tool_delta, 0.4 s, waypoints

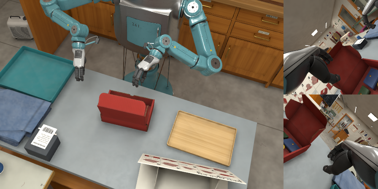R -265 1135 897, -2 98 -21, -6 -21 -98, 30, tips 15 24 125, 21 70 125, 4 70 126. L 20 1089 830, -25 85 -46, 49 53 70, 53, tips 15 -12 124, 21 -81 125, 4 -81 126. Base. Camera 1337, 3 82 57, 100 -3 0

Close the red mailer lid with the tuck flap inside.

R500501501500500500501t500500500i500500500m500500500 L477393485540481472499t500500500i500500500m500501500 B500500500
